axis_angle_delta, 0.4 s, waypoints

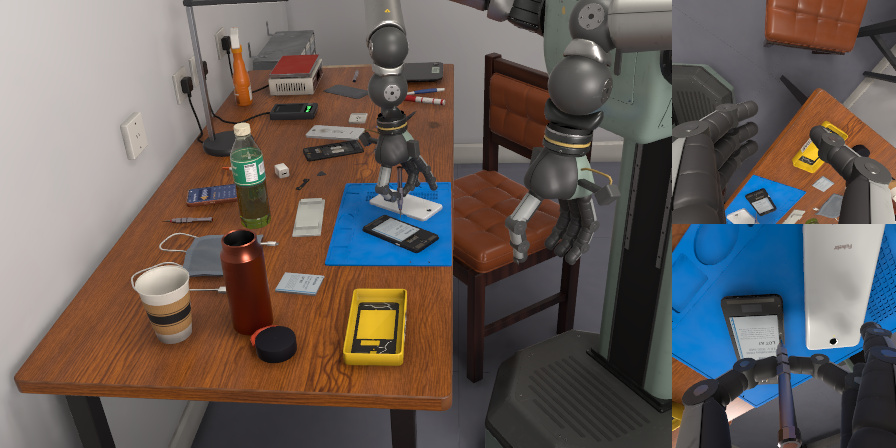R 428 -202 65, -4 8 -100, -93 -38 0, 5, tips 0 -13 129, 23 81 144, 0 10 131, -23 81 144. L 472 291 216, 18 1 -98, 98 -2 18, 52, tips 0 36 145, 23 -34 146, 0 -34 146, -23 -34 146. Base. Camera 1056 971 770, -33 -80 -49, -90 42 -8

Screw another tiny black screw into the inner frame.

right position: 0.3 -0.2 0.0; rotation: 0.00 0.00 1.00 55.5; gripper: 0.0; thumb: 0.0 2.2 -1.7; index: 0.0 0.1 0.0; middle: 0.0 -3.3 -3.3; ring: 0.0 0.1 0.0
left position: 0.0 0.0 0.0; gripper: 5.2; thumb: 0.0 0.0 0.0; index: 0.0 0.0 0.0; middle: 0.0 0.0 0.0; ring: 0.0 0.0 0.0
base: 0.0 0.0 0.0
